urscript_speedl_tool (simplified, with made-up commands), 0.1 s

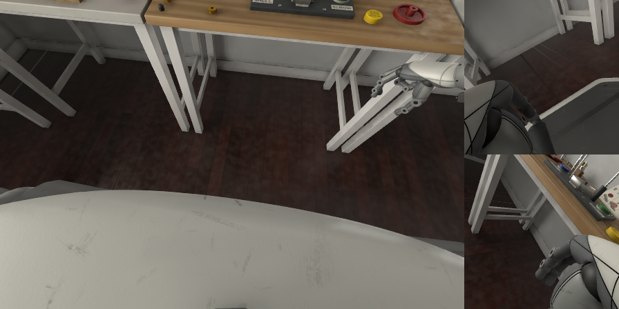R 434 429 354, 0 100 0, -45 0 89, 58, tips 13 14 134, 25 88 136, 7 88 135, -11 44 71. L -63 855 48, 21 98 -3, -25 2 -97, 34, tips 13 -16 134, 16 -84 135, 7 -49 67, -11 -47 60. Base. Head 9 66. Camera 1183, 0 91 41, 100 0 0

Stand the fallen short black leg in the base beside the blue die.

right: speedl(in_tool([0.000, 0.000, 0.000, 0.00, 0.00, 0.00]), a=5)
right: rq_move(111)
right: set_thumb([0.000, 0.000, 0.000])
right: set_index([0.000, 0.000, 0.000])
right: set_middle([0.000, 0.000, 0.000])
right: set_ring([0.000, 0.000, 0.000])
left: speedl(in_tool([0.007, -0.097, -0.148, -0.01, -0.10, -0.08]), a=5)
left: rq_move(208)
left: set_thumb([0.000, 0.000, 0.000])
left: set_index([0.000, 0.000, 0.000])
left: set_middle([0.000, 0.000, 0.000])
left: set_ring([0.000, 0.000, 0.000])
set_base([0.000, 0.000, 0.00])
set_head([0.00, 0.00])
